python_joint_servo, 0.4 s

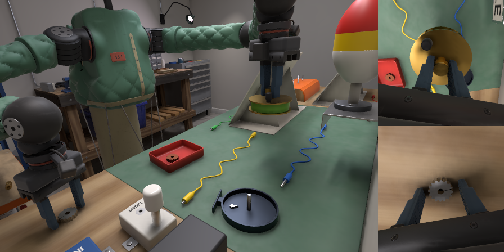R joints 56 70 -64 109 77 -87 13, 690 -473 864, 0 0 -100, 40 -92 0, 55. L joints 88 19 -81 77 86 -98 129, 903 -19 1059, 0 0 -100, 95 -32 0, 23. Torso joints 674. Base. Camera 1154 -508 1174, -71 62 -34, 67 73 -8
right.servo_j([0.970, 1.222, -1.121, 1.905, 1.339, -1.510, 0.231])
right.gripper.move(0.055)
left.servo_j([1.535, 0.330, -1.410, 1.343, 1.497, -1.704, 2.253])
left.gripper.move(0.023)
torso.move(0.674)
base.move(0.000, 0.000, 0.000)

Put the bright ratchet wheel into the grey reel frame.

right.servo_j([0.969, 1.222, -1.120, 1.904, 1.340, -1.510, 0.231])
right.gripper.move(0.015)
left.gripper.move(0.000)
